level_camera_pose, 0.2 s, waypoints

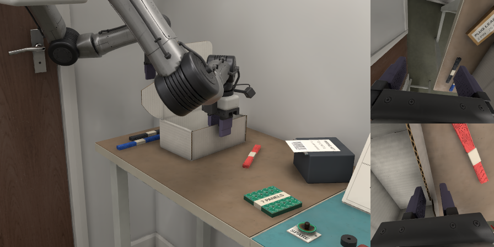R 97 414 1155, 1 100 0, 65 0 -76, 30. L -87 334 1444, 0 100 0, 62 0 -79, 94. Base. Camera 480, 0 32 95, 100 0 0
R524604539501600500565500424030 L478584611500600500562500421094 B500500500

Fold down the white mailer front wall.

R524603539501600500565500424000
